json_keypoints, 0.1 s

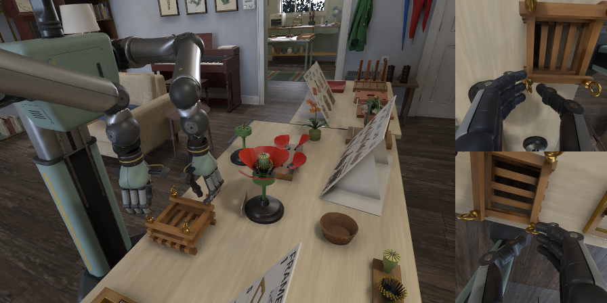R 435 -168 136, 0 1 -100, 31 -95 -1, 16, tips 0 -18 145, 23 16 146, 0 17 147, -23 16 147. L 559 -48 120, 0 0 -100, -100 4 0, 17, tips 0 18 145, 23 -16 146, 0 -17 147, -23 -16 146. Base. Camera 919 -588 607, -39 79 -48, 91 41 -7
{"right": {"points": [434.8, -169.0, 255.9, 429.3, -150.6, 136.0, 440.6, -185.3, 135.7], "thumb": [0.0, -17.5, 144.6], "index": [23.0, 16.0, 146.3], "middle": [0.0, 16.6, 146.8], "ring": [-23.0, 16.4, 146.7]}, "left": {"points": [558.9, -47.8, 240.0, 540.3, -47.3, 120.1, 577.0, -48.6, 120.0], "thumb": [0.0, 17.6, 144.7], "index": [23.0, -15.9, 146.4], "middle": [0.0, -16.8, 146.8], "ring": [-23.0, -15.8, 146.4]}, "base": [0.0, 0.0, 0.000]}

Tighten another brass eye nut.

{"right": {"points": [434.2, -168.7, 251.0, 421.6, -155.3, 131.0, 447.5, -181.1, 131.0], "thumb": [0.0, -18.8, 144.1], "index": [23.0, 15.5, 146.3], "middle": [0.0, 16.3, 146.7], "ring": [-23.0, 16.2, 146.4]}, "left": {"points": [557.5, -48.6, 228.2, 542.6, -50.8, 108.1, 573.1, -45.3, 108.2], "thumb": [0.0, 13.6, 144.7], "index": [23.0, -11.2, 146.4], "middle": [0.0, -15.5, 146.7], "ring": [-23.0, -11.2, 146.4]}, "base": [0.1, -0.2, 0.000]}
